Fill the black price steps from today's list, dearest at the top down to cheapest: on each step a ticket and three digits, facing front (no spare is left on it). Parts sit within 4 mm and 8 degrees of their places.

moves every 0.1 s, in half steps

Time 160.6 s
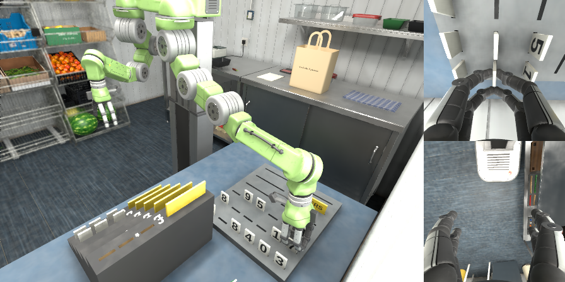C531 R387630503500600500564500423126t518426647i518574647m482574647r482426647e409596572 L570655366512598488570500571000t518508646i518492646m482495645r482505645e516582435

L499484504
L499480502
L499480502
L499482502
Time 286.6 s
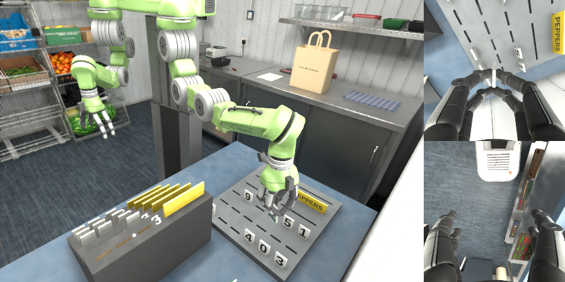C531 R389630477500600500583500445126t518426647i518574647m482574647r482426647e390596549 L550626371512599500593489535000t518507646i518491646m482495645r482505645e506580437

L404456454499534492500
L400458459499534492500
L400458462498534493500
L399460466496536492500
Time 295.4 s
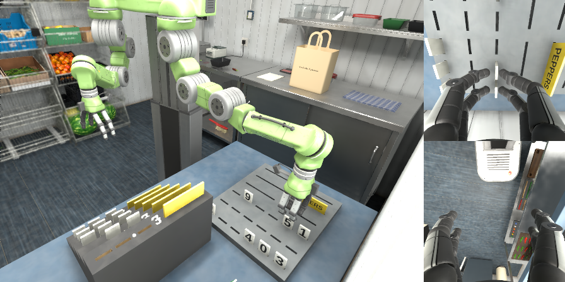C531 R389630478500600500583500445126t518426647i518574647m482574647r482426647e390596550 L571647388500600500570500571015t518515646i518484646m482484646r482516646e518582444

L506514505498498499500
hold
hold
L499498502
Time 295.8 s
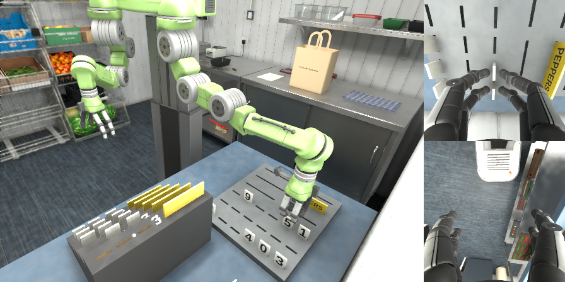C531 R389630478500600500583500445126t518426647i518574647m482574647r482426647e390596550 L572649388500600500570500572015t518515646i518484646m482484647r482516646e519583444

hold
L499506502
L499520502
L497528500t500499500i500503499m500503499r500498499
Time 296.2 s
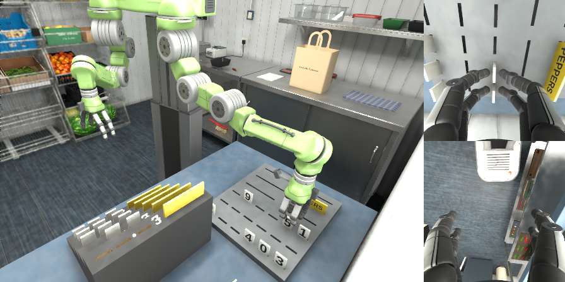C531 R389630478500600500583500445126t518426647i518574647m482574647r482426647e390596549 L572652388500600500570500572015t518515646i518484646m482484646r482516646e519583444

L499526502t500494498i500510496m500510496r500490496
L499518502t500499500i500503499m500503499r500497499
Lt500494498i500510497m500510497r500490497
Lt500501500i500499501m500499501r500502501
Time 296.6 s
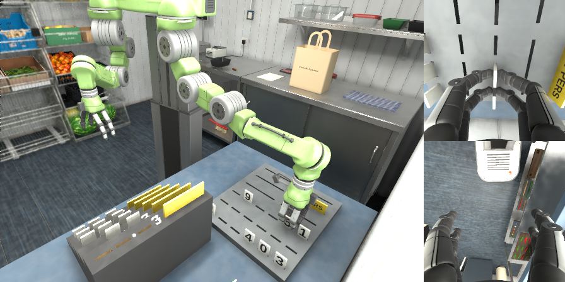C531 R389630477500600500583500445126t518426647i518574647m482574647r482426647e390596549 L572655387500600500570500572004t518511645i518491644m482492644r482508644e519585443

Lt500500501i500498502m500498502r500503502
Lt500503502i500495503m500499503r500501503
L500498503t500503501i500496502
Lm500504501r500497501
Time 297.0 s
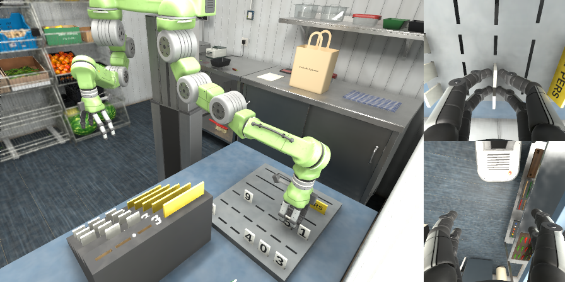C531 R389630478500600500583500445126t518426647i518574647m482574647r482426647e390596549 L572655387500600500570500572011t518514647i518487647m482491647r482510647e519585443

Lm500505500r500495500
Li500501500m500503500r500497500
Lt500493497i500511495m500509495r500490495
Lt500498500i500503499m500503499r500497499
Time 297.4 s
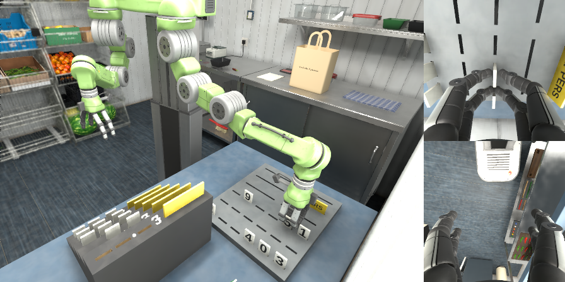C531 R389630478500600500583500445126t518426647i518574647m482574647r482426647e390596549 L572655388500600500570500572005t518512645i518491645m482494646r482506646e519585443

Lt500497501i500504501m500502500r500497500
Lt500500501i500501500m500505498r500496498
Lt500491496i500513494m500516492r500484492
Lt500484492i500523487m500526485r500474485
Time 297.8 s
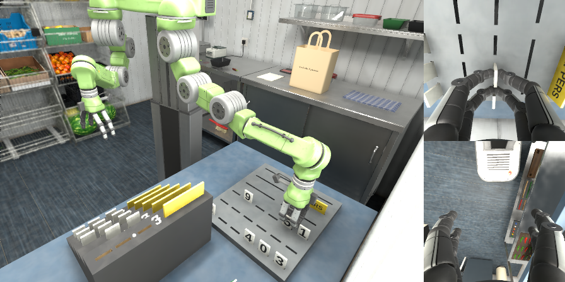C531 R389630478500600500583500445126t518426647i518574647m482574647r482426647e390596549 L572655388500600500570500572002t518511646i518493645m482495646r482506646e519585443

Lt500483491i500523487m500527484r500473484
Lt500484492i500522488r500474485
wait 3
L498492503
L498484503
L499480502
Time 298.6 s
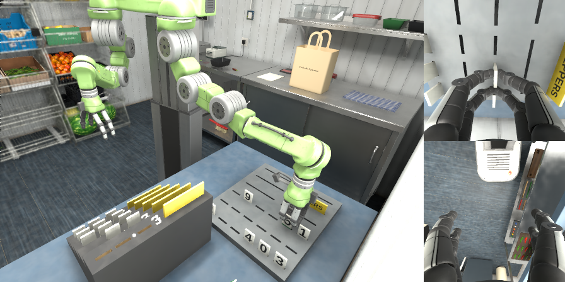C531 R389630477500600500583500445126t518426647i518574647m482574647r482426647e390596549 L572654387500600500570500572000t518510645i518494645m482495646r482505646e519585444

L499482502
L500482503
L499482504
L499478504
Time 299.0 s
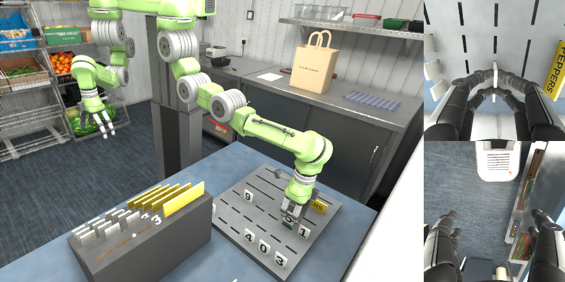C531 R389630478500600500583500445126t518426647i518574647m482574647r482426647e390596549 L572650387500600500570500572000t518510645i518494645m482495646r482505646e519583444

L498476503
L499482502
hold
hold
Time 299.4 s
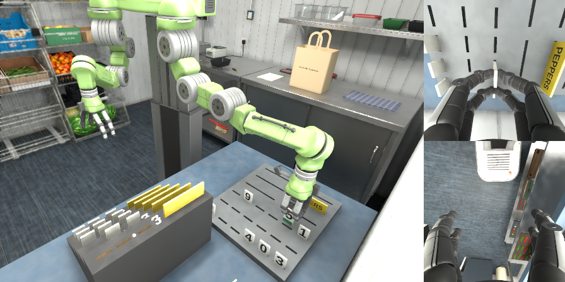C531 R389630478500600500583500445126t518426647i518574647m482574647r482426647e390596549 L572647387500600500570500572000t518510645i518494645m482495646r482505646e519582444

hold
L492472484501504498500
L485446465501510498500
L473426448501516496500
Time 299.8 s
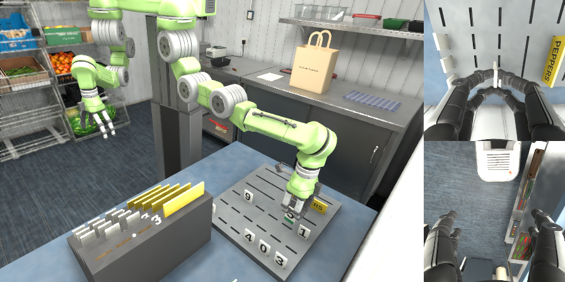C531 R389630478500600500583500445126t518426647i518574647m482574647r482426647e390596549 L570641382501600500573499568000t518510645i518494645m482495646r482505646e519578441

L465424439501520496500
L461418433502522494500
L458420434502524494500e485456452
L454422435499524494500e480464454
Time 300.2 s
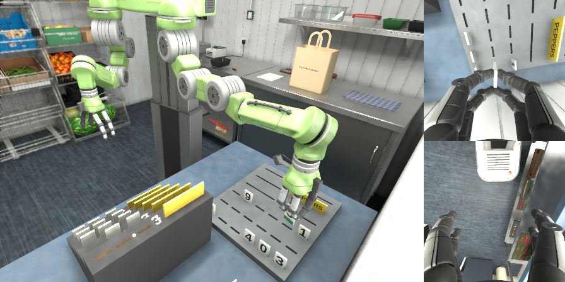C531 R388630477500600500583500445126t518426647i518574647m482574647r482426647e390596550 L562624368506600501583495555000t518510645i518494645m482495646r482505646e515568432

L450424437499524494500e478458457
L449426439501526493500
L443428440501528493500
L439430441501528493500
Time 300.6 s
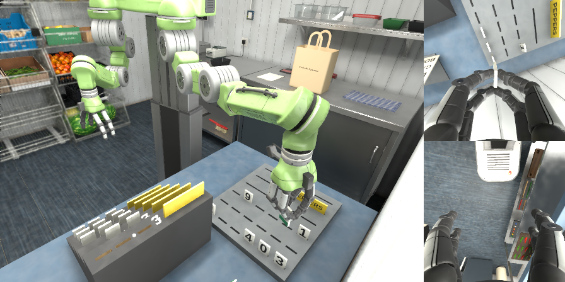C531 R389630477500600500583500445126t518426647i518574647m482574647r482426647e390596550 L551609354511599500592490538000t518510645i518494645m482495646r482505646e510558423

L435430443498526493500
L430432447498528493500
L426438449498528493500
L421440452498528493500
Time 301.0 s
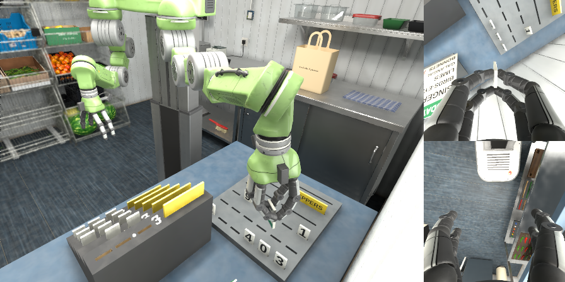C531 R388630477500600500583500445126t518426647i518574647m482574647r482426647e390596550 L536596341516599497597485519000t518510645i518494645m482495646r482505646e501547416

L417444457496528492500
L410450462496530492500
L405456465496530492500
L400462472497530495500
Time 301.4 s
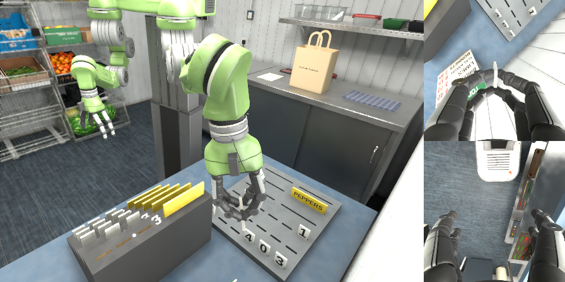C531 R388630477500600500583500445126t518426647i518574647m482574647r482426647e390596550 L517586332520597491598479497000t518510645i518494645m482495646r482505646e490542412

L397470479497530495500e445508492
L393480487495528493500
L393488494495528493500
L391496503495528493500
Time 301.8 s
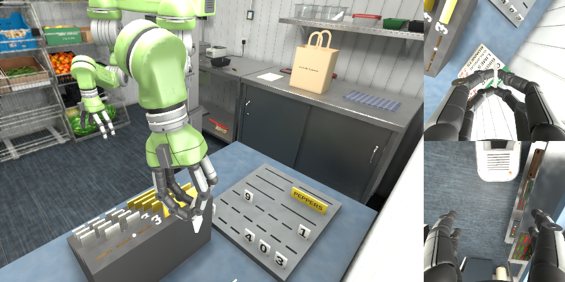C531 R388630477500600500583500445126t518426647i518574647m482574647r482426647e390596550 L495582328522596483594474478000t518510645i518494645m482495646r482505646e478546412

L391506508495528493500
L391518515497528495500
L394522521495528496500
L399530527495528496500
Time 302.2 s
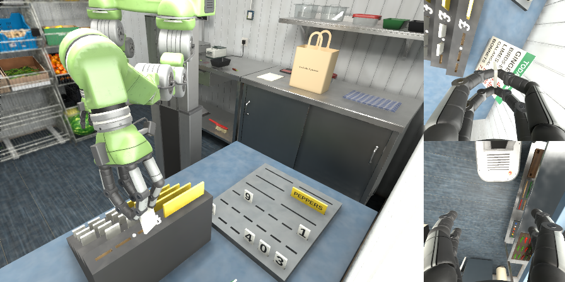C531 R388630477500600500583500445126t518426647i518574647m482574647r482426647e390596550 L472586331522594475586469460000t518510645i518494645m482495646r482505646e466556416

L401538531495526496500
L406546535495526496500
L410552539494526498500
L416560541494524498500i500521489
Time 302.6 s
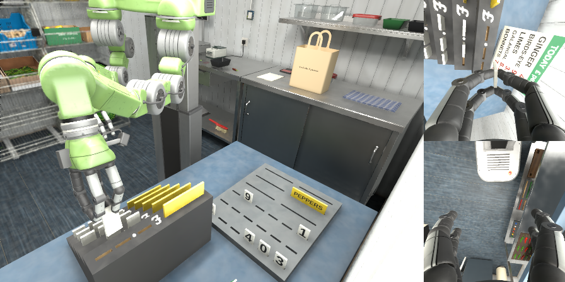C531 R388630477500600500583500445126t518426647i518574647m482574647r482426647e390596550 L452597337519592467576465446000t518510645i518494645m482495646r482505646e457571424

L422566540495522496500
L432568538497522498500
L445568533496520499500
L463560524496514499500
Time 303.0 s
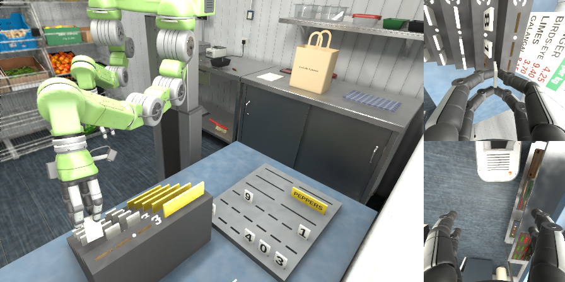C531 R388630478500600500583500445126t518426647i518574647m482574647r482426647e390596550 L438611344515591461567461436000t518510645i518493645m482495646r482505646e452585434

L480548515498510499500
L492534507
L500526503500502500500
L500514503
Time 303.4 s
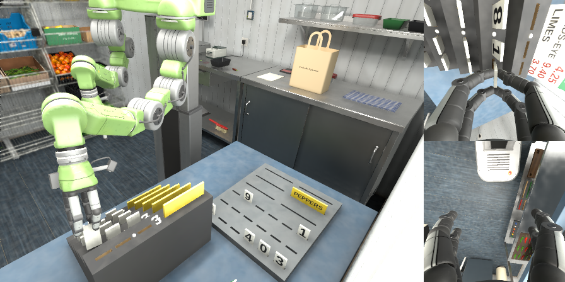C531 R388630477500600500583500445126t518426647i518574647m482574647r482426647e390596550 L437619345514591460564461434000t518510645i518493645m482495646r482505646e452591437

L500502503
hold
hold
L500504503494502501500
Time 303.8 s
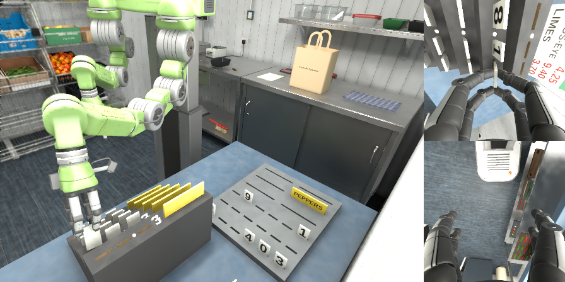C531 R388630478500600500583500445126t518426647i518574647m482574647r482426647e390596550 L437619345514590460564461434000t518510645i518493645m482495646r482505646e452591437

L501510506490504500500
L500510510
L500502510500500500500
L504498501513498506500
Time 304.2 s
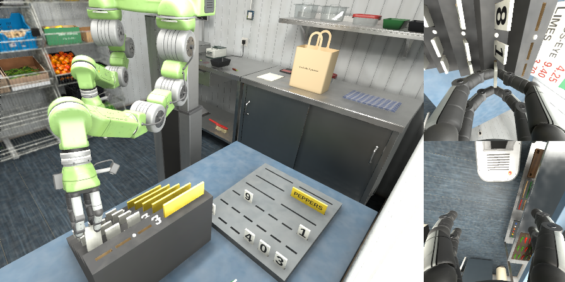C531 R388630478500600500583500445126t518426647i518574647m482574647r482426647e390596550 L437621346513590458563459434000t518510645i518493645m482495646r482505646e453594440

L509498492527496511500
L511500483534496515500
L509504479537496514500
L509510479537498514500
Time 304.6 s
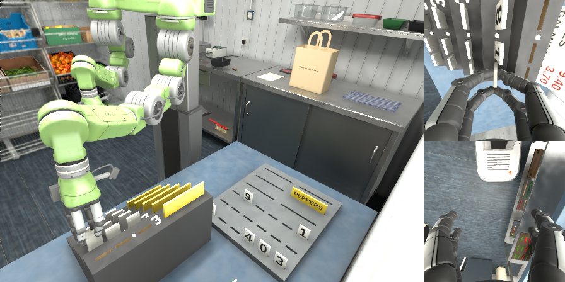C531 R388630477500600500583500445126t518426647i518574647m482574647r482426647e390596550 L438621342505598481568483429000t518509645i518493645m482495646r482505646e454581428

L508514481534498512500
L506510489521500506500
L502502497506500502500
hold
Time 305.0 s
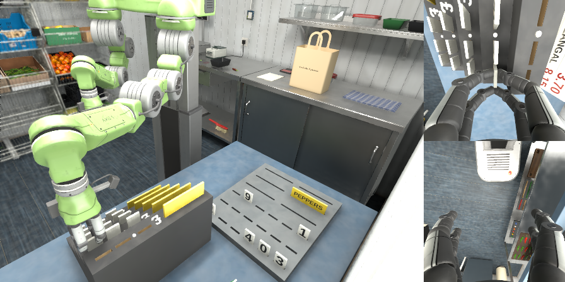C531 R388630477500600500583500445126t518426647i518574647m482574647r482426647e390596550 L439624340501600495569496428000t518509645i518493645m482495646r482505646e456570419

hold
L499496504
hold
Lt500492496i500511495m500514493r500486493
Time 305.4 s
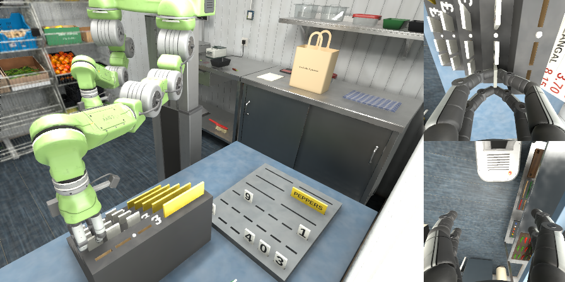C531 R388630478500600500583500445126t518426647i518574647m482574647r482426647e390596550 L439623340501600494569495428000t518510645i518493645m482495646r482505646e456570419

L500498503t499500500i500501500m500501500r500499500
Lt500501500i500499500m500499500r500501500
Lt500501500i500498500m500499500r500501500
Lt500502499m500498499r500502499
